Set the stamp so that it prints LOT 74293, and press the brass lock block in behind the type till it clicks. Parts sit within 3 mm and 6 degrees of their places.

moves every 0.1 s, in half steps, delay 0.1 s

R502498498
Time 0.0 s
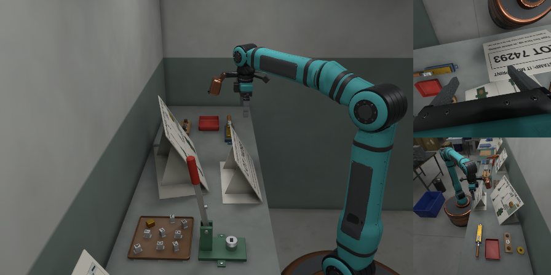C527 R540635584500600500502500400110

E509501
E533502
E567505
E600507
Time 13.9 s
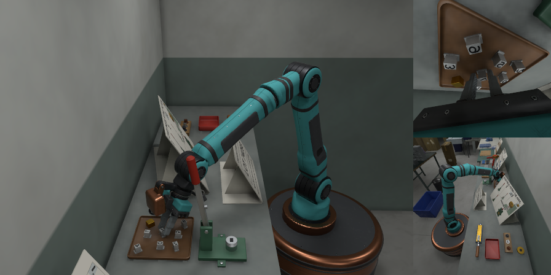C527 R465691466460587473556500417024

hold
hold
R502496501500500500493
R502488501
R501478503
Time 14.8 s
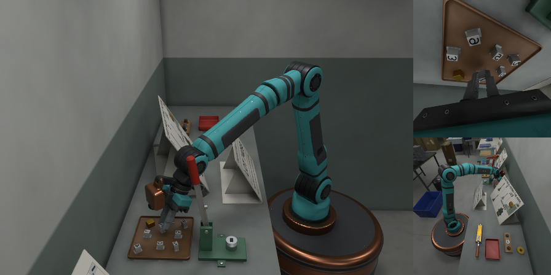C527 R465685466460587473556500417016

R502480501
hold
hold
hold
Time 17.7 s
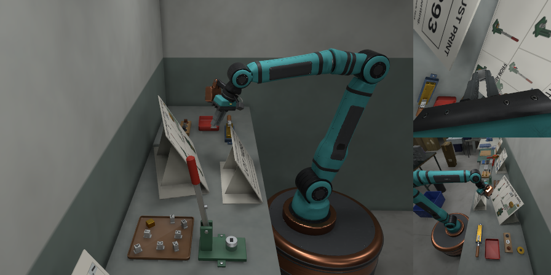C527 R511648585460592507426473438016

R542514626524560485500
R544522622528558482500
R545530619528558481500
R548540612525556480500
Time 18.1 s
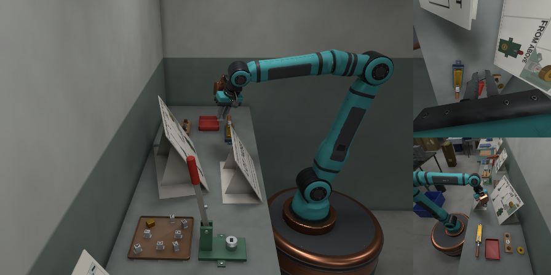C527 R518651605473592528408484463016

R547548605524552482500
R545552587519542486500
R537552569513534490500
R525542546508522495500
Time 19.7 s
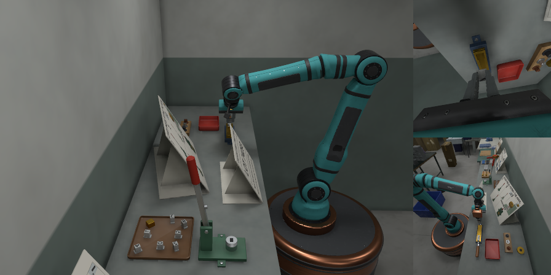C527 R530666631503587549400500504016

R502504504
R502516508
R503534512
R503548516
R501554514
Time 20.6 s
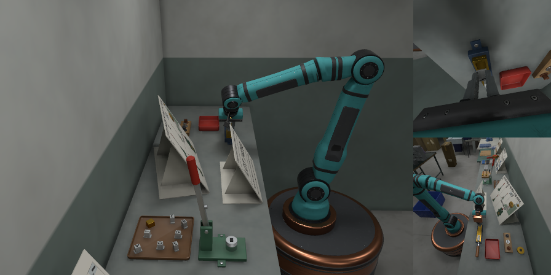C527 R530679634503587549400501504016

R502502500
hold
hold
R502502500500502502500
R502508500
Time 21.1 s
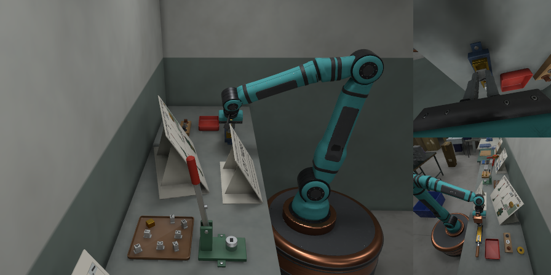C527 R530681634503587549400500504016

R502512500
R502512500
R502512500
R502510500
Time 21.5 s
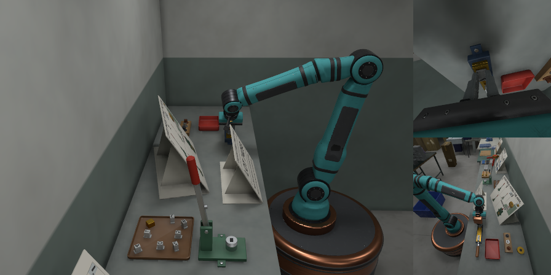C527 R530683634502587549400500505016

R502508502
R502504508
R503502522
R504500540
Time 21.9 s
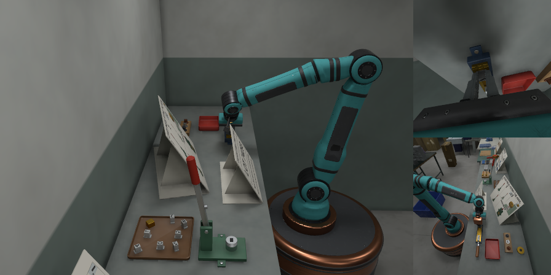C527 R530685635502587549400499505016

R505500558
R506500570
R506500570500500500500
R505500564
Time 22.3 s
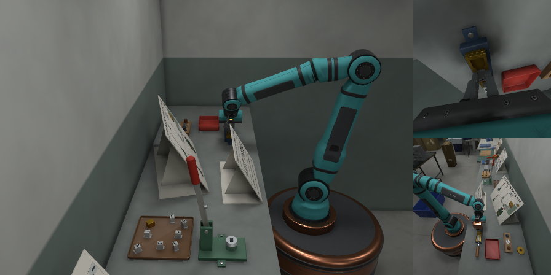C527 R531685645502587548400500505016

R504500548
R504500530
R503500514
hold
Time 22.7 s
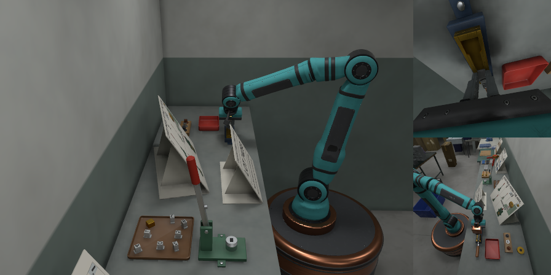C527 R531685653502588548400500505016

hold
R502500504500500500514
R502500504500500500511
hold
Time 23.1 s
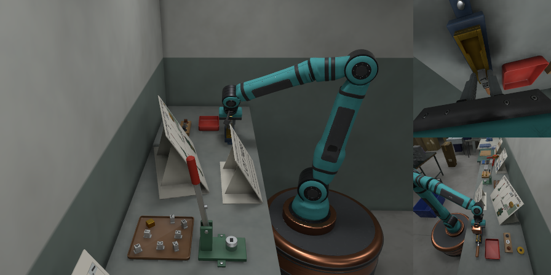C527 R531685654502588548400500505027

hold
R502490500
R502476500
R495454488500496500500
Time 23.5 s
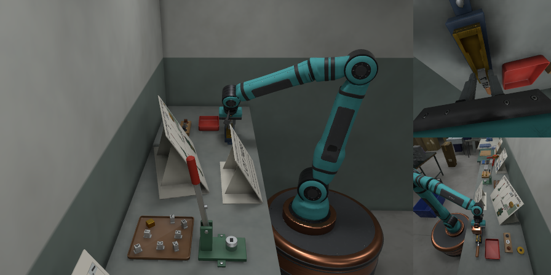C527 R531684654502588548400500505027

R482430469500486500500
R465412441496474500500
R450406415492462502500
R439408398488454504503
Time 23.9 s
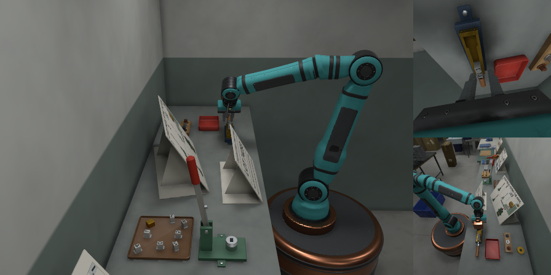C527 R526669645495588546400500491027

R432414389487450507500
R430418387485446508495
R430420385483444510500
R431422386482442511500
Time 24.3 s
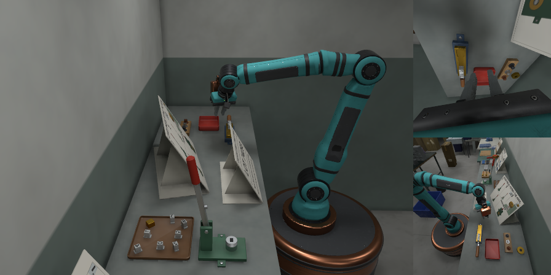C527 R514656627481591537407495463025

R431424384484442511500
R430426383485440510500
R429426384489440509500
R430426384494440508500
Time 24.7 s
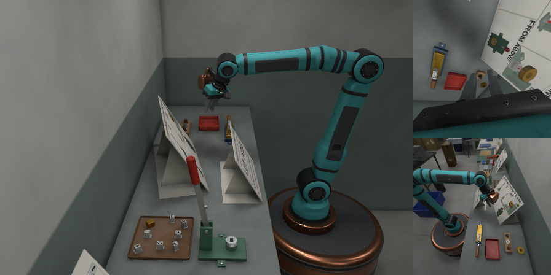C527 R502642606465592518427486433025

R431428382499440507500
R432432380502440506500
R434434380507442503500
R435438378511442503500
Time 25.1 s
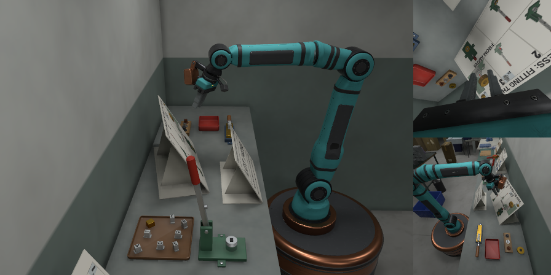C527 R489629584458591504457484411025

R438442379514442503500
R441448374514440504500
R444452373515440503500
R448458371515438504500
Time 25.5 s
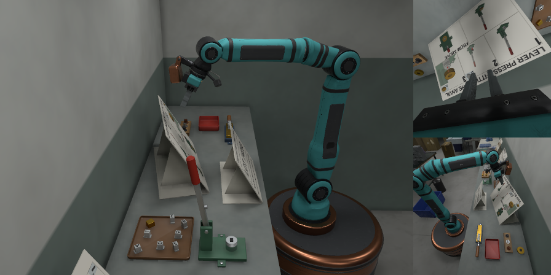C527 R476618559457590496498495400025

R453464369516438504500
R460472367516438505500
R463482364517438505500
R468492362517438507500
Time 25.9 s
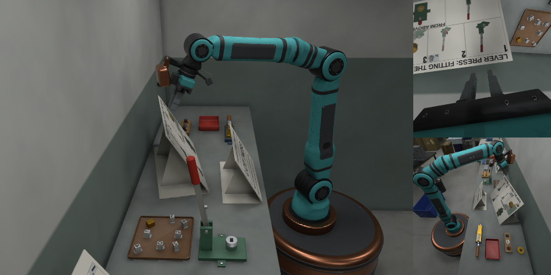C527 R469613538458590490531505405025

R472502362517438507500
R475514364517438506500
R478526367519438507500
R479540369521438506500
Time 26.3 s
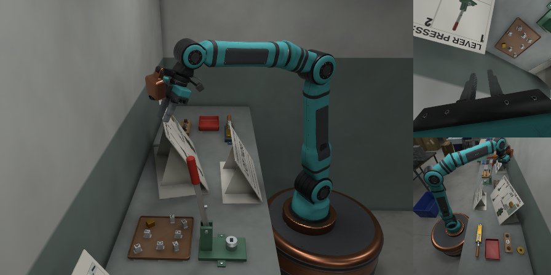C527 R463615509460590485568519429025

R480552374523440502500
R481564380526442499500
R480574388528444495500
R480584395530444493500
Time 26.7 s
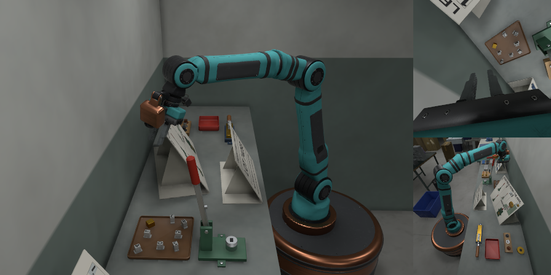C527 R460624489464592485587527459025

R477592403530446490500
R478600411529446485500
R478604417527448483500
R477610422526450480500
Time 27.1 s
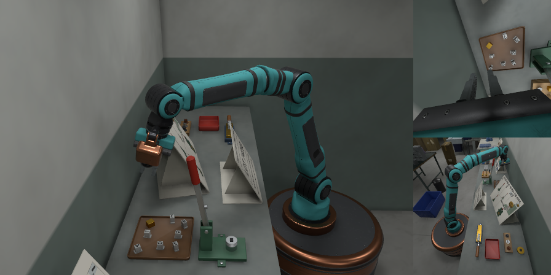C527 R455642471475597493597525497025

R475614426524452480500
R475618431522452480500
R475620436518454479500
R480612445514460481500
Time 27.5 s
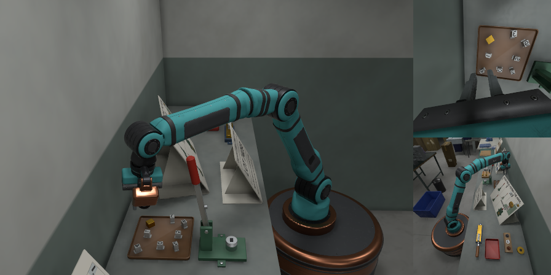C527 R450664457488599503595510530025

R484598456507468486500
R489572471503476493500
R494548486500484496500
R498528495
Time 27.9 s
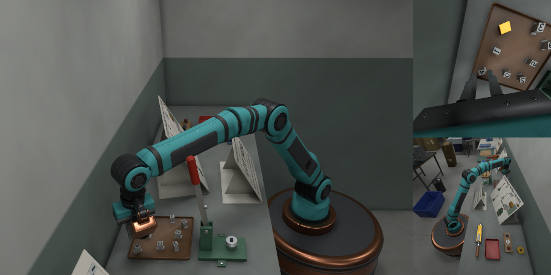C527 R447682449496600506587500550025

hold
R502500501500498500500
hold
R502498501500500500500
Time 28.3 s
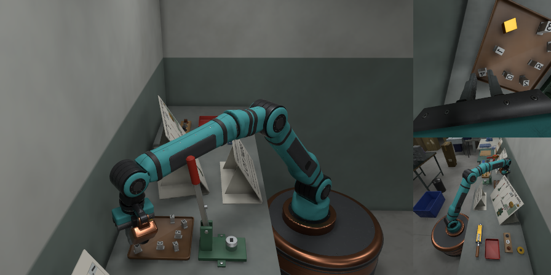C527 R447684449497600506586500551025

hold
hold
R501506503
R501518503
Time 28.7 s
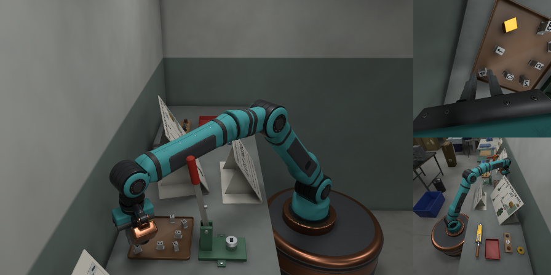C527 R447684449497600506586500551025

R501528503
R501530503
R501524503
R502516501
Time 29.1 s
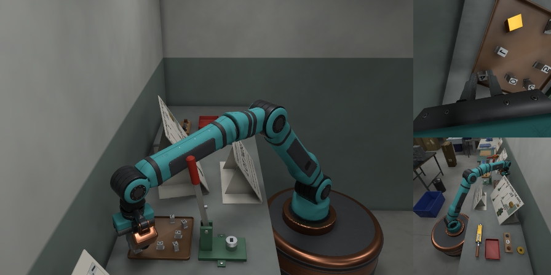C527 R447690449497600506586500551025

R502506501
R502502501
hold
R502498501500500500485
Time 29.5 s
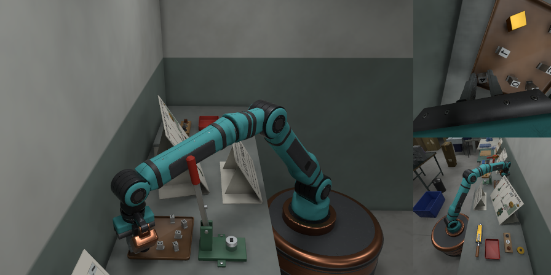C527 R447692449497600506586500551025

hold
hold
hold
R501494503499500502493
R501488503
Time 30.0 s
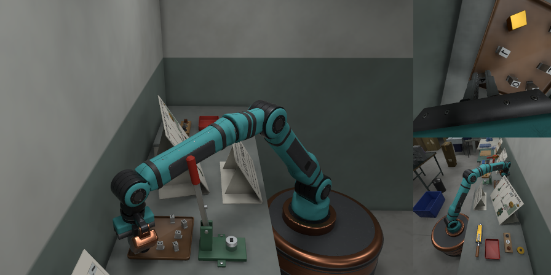C527 R447692449497600506586500551016

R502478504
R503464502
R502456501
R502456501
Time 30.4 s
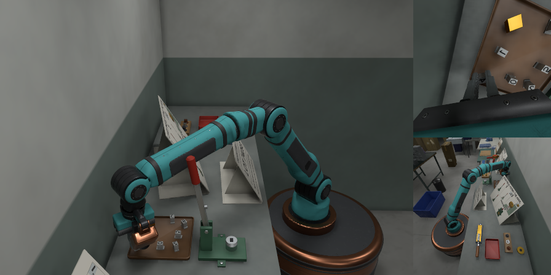C527 R447688449496600506586500551016

R502466501
hold
R502490501
hold
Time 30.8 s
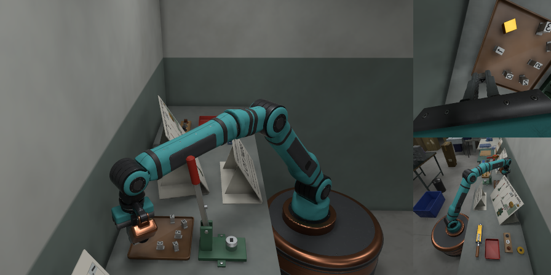C527 R447683449496600506586500551016

hold
hold
hold
R502494504
hold
hold
R501496503
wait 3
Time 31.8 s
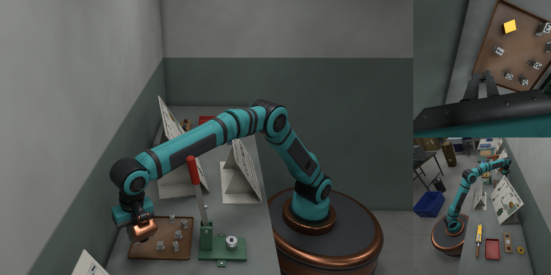C527 R447683449496600506586500551016

R507484509500502500500
R510470518500508500500
R516444535496518502500
R521422549492526507500
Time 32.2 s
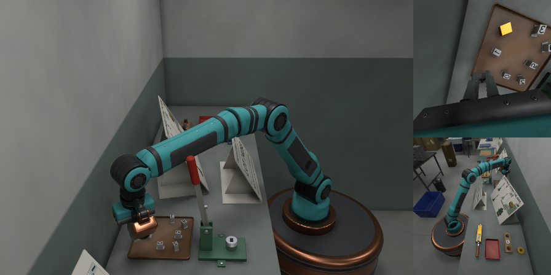C527 R447680451496600506588500548016

R525402563485534510500
R530390572481540513500
R530388577476544516500
R530390577475546519500
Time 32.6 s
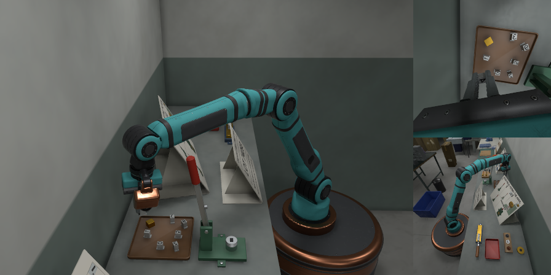C527 R453660464489599496597512523016

R529392575473546520500
R531394576471548520500
R528396576469548518500
R529398580468548516500
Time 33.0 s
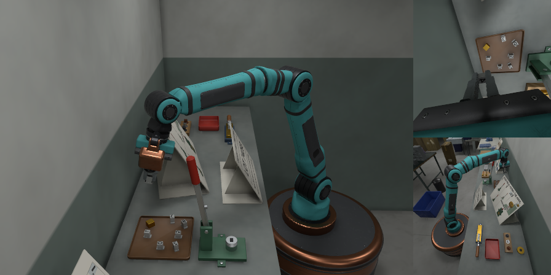C527 R457643476476596486597524494016

R529402583469550513500
R529404586469552510500
R530410591471552507500
R528416599473552503500
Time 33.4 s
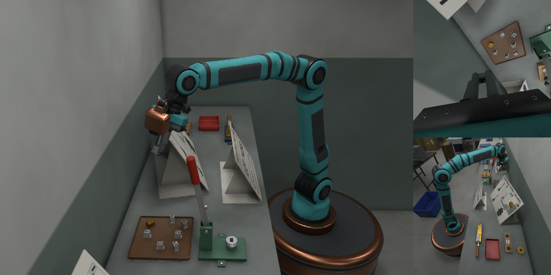C527 R463624493461589476585525454016

R530430607476554497500
R529444613477556491500
R530470620480558488500
R531492623480558488500
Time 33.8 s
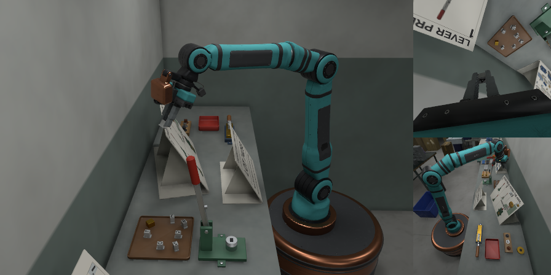C527 R467614510456587477568515428016

R537516623481558489500
R540530621481558489500
R546540618481558489500
R549542614483558490500
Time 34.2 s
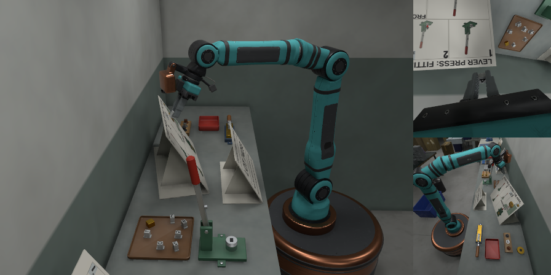C527 R474617533455588482537499407016

R555546612482556490500
R558546611483556492500
R561548610483556491500
R562548610482558491500
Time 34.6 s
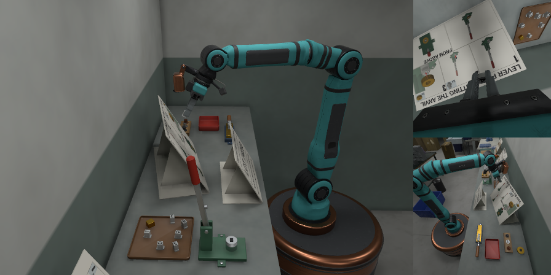C527 R483626553455588487501486401016

R564552608484558491500
R562552607485556490500
R564554606485556487500
R565554605486556484500
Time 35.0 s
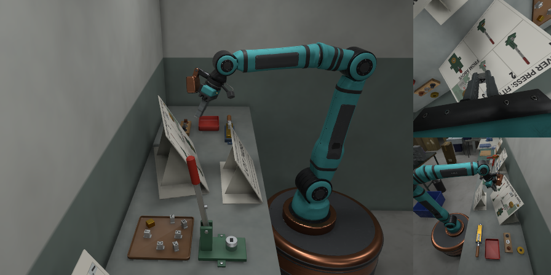C527 R494635573456590493465475410016

R564556605488556479500
R563556602490556474500
R561560602489554471500
R560562602489554470500
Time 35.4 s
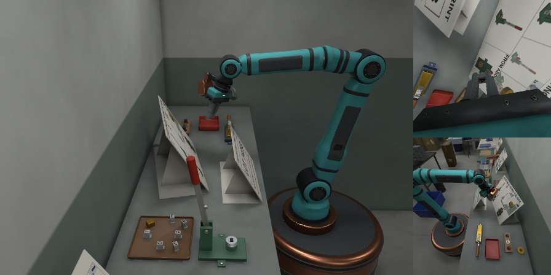C527 R506646592467594498432475431016

R560562600488554469500
R560564599489554469500
R560568598490552470500
R559572598491550473500
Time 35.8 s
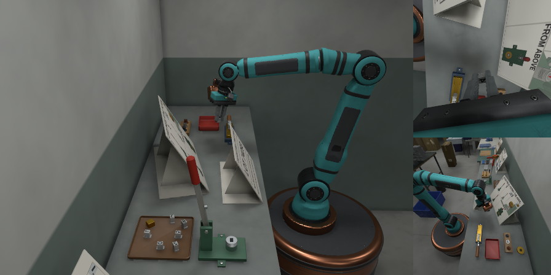C527 R517657610484599498409485461016

R558574595490550477500
R553576590491548481500
R544572574495540485500
R533566558497530490500
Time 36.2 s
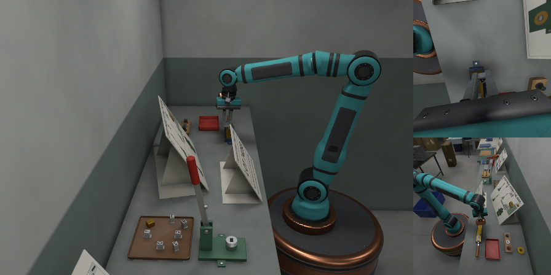C527 R527673629497600493400497495016

R522550537500518494500
R514536520500510498500
R506518506
R504506502500502500500
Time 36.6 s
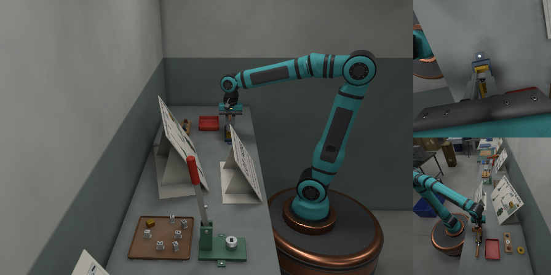C527 R530681634499600493400499504016

hold
R502498500
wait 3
R500498498
hold
hold
R502498498
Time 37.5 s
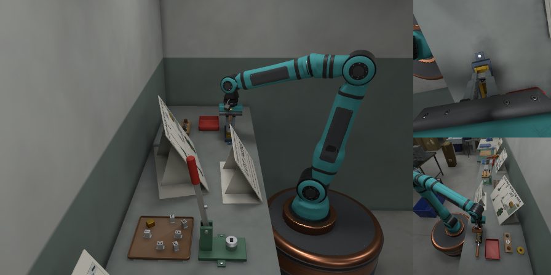C527 R530681634499600493400500504016

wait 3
R502504500
R502508500500502498500
R502514500
R502516500
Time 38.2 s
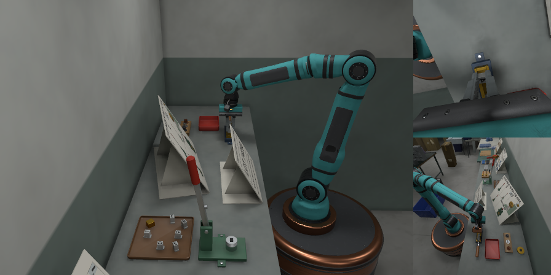C527 R530682633500600493400500504016

R502516498
R502514500
R502510502
R502506508
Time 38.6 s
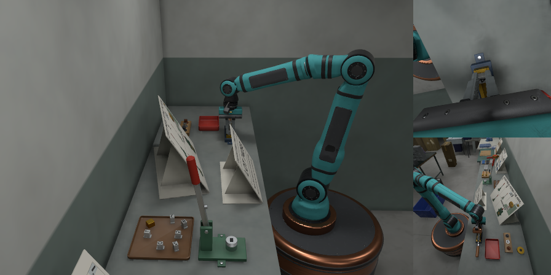C527 R530685633500600493400501505016

R503502518
R504500532
R504500548
R505500556
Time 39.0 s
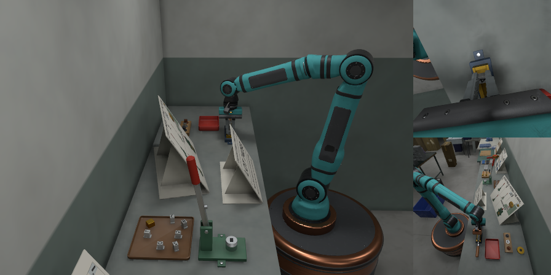C527 R530686636500600493400500505016

R505500558
R505500552
R504500538
R503500524
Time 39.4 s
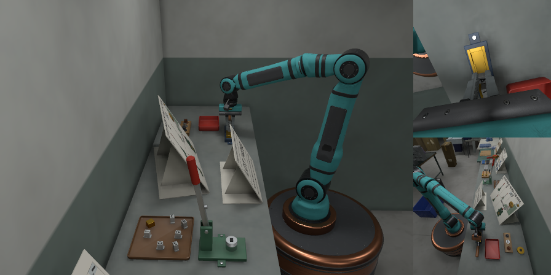C527 R531686646500600493400500505016

hold
hold
R502500502502500500515
R502500502502500500511
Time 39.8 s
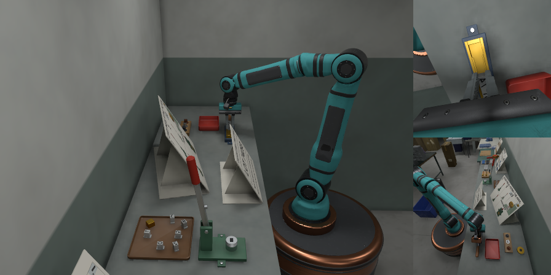C527 R531686649500600493400500505016

hold
hold
R502496498
R502484498
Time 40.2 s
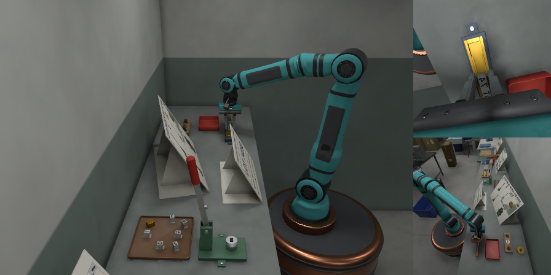C527 R531686650500600493400501505027

R500466496500498502500
R493440480500490504500
R482418459500480506500
R470406429502466510500
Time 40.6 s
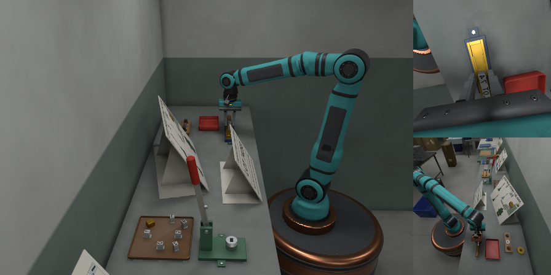C527 R530679648499600493400499501027

R461404408504456514495
R457410393507450518500
R457414389509448523500
R458418388510448527500
